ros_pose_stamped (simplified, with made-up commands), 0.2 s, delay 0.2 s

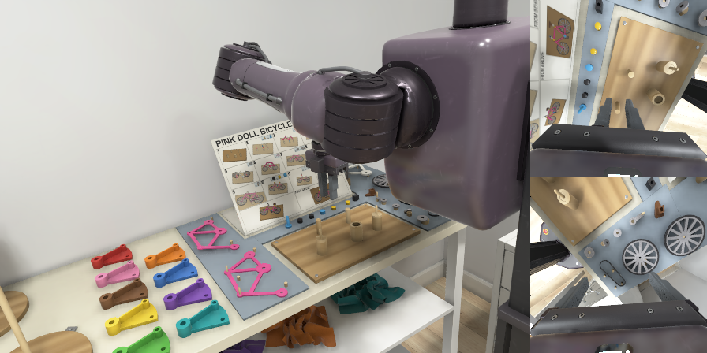R 360 -293 944, -1 1 -100, 84 -55 -1, 110. L 459 -20 916, 0 0 -100, -99 -13 0, 24. Base. Camera -305 587 1376, 81 -44 -37, -52 -84 -13
right_pose: {position: {x: 0.3601, y: -0.2935, z: 0.9443}, orientation: {x: -0.880, y: -0.476, z: 0.002, w: 0.004}}
right_gripper: {position: 0.1100}
left_pose: {position: {x: 0.4590, y: -0.0196, z: 0.9156}, orientation: {x: 0.751, y: -0.660, z: 0.001, w: 0.001}}
left_gripper: {position: 0.0237}
base: {forward: 0.0000, left: 0.0000, turn_left: 0.000}

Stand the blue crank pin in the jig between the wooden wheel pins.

right_pose: {position: {x: 0.3599, y: -0.2938, z: 0.9443}, orientation: {x: -0.880, y: -0.476, z: 0.002, w: 0.004}}
left_pose: {position: {x: 0.5307, y: 0.0442, z: 0.9075}, orientation: {x: 0.751, y: -0.660, z: 0.002, w: -0.001}}
